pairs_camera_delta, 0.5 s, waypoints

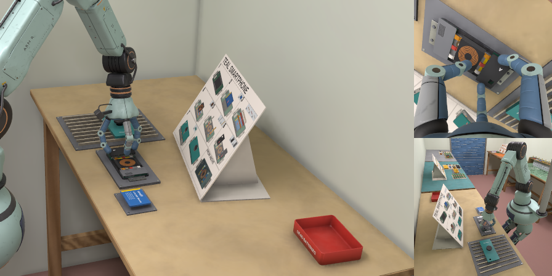R -237 29 1955, 1 97 25, -41 -22 89, 60, tips 0 -31 145, 38 17 147, -37 16 146. Base. Camera 907, 7 -90 -42

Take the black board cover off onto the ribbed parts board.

position x=+0 y=-12 z=-6 grip=-15 thumb thumb_x=+0 thumb_y=+0 thumb_z=+0 index index_x=-14 index_y=-3 index_z=-3 middle middle_x=+13 middle_y=-2 middle_z=-3
